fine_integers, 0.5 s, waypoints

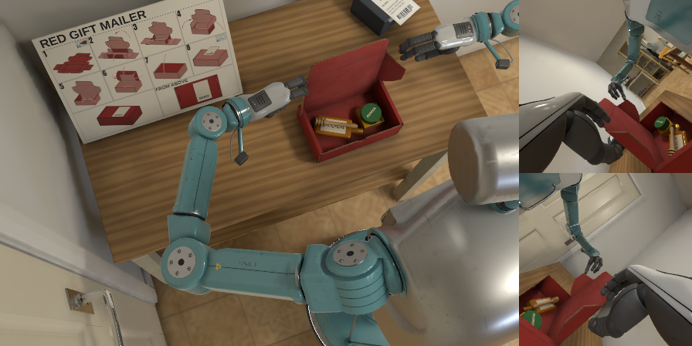R 456 -149 981, 24 60 -76, 12 76 64, 44, tips 15 17 124, 21 76 125, 4 77 125. L 475 143 983, 16 -61 -77, -1 78 -62, 44, tips 15 -17 124, 21 -76 126, 4 -77 125. Base. Camera 41 438 2139, 26 -13 -96, -42 -91 1
45557,-14908,98095,2837,27711,9872,4415,1525,1732,12415,2102,7639,12524,429,7655,12505,47508,14304,98252,-993,28283,-9880,4449,1508,-1720,12417,2114,-7625,12592,419,-7714,12495,0,0,0

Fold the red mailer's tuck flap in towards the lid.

43859,-11694,101157,5363,26208,10741,6978,1525,532,12415,2102,8930,12527,428,8946,12508,47502,14300,98234,-997,28285,-9880,4454,1491,-1746,12418,2111,-7630,12590,416,-7692,12489,0,-8,-4
